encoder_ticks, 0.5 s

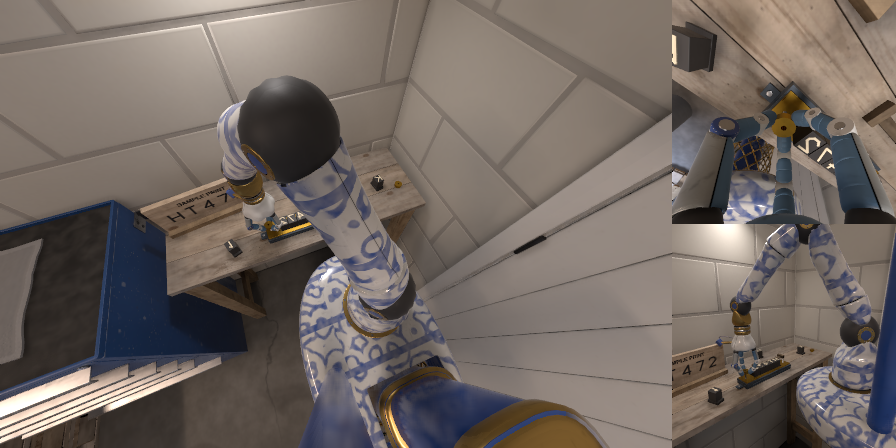R joints -42 23 -13 118 9 41 99, 398 206 61, -2 1 -100, 24 -97 -2, 20, tips 0 -18 146, 16 9 146, -16 9 145. Torso joints 541. Base. Camera 1 128 687, 45 -17 -88, -36 -93 0
1575,2309,1902,3388,2154,2510,3172,20,0,-18,146,16,9,146,-16,9,145,541,0,0,2048

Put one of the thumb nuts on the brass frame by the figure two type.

1579,2324,1906,3394,2161,2489,3166,6,0,1,136,-5,-5,132,4,-5,132,541,0,0,2048
